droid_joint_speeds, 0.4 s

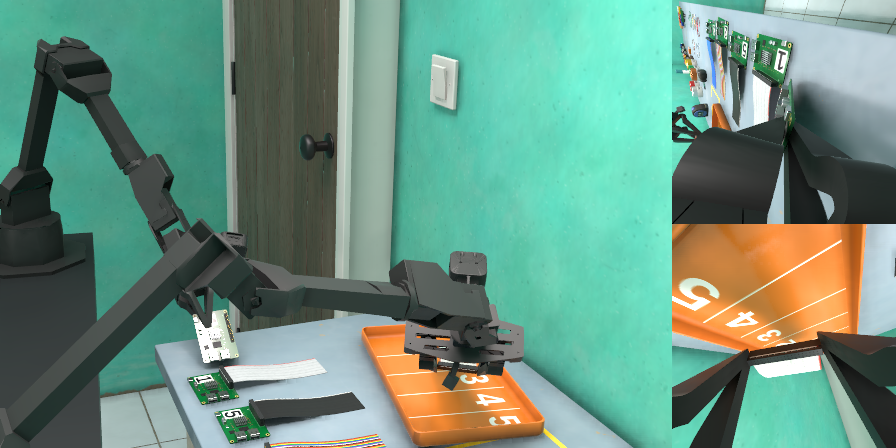R joints 12 50 55 45 58 -76, 653 -222 81, 23 65 -72, -93 36 2, 55. L joints 47 22 120 116 22 -51, 348 58 55, 23 -75 -62, -7 63 -78, 0. Camera 196 -1243 644, 25 92 -31, 97 -26 2

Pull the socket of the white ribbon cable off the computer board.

[0.00, 0.00, 0.00, 0.00, 0.00, 0.00, 0.32, -0.01, 0.07, 0.02, 0.15, 0.06, -0.15, 0.80]
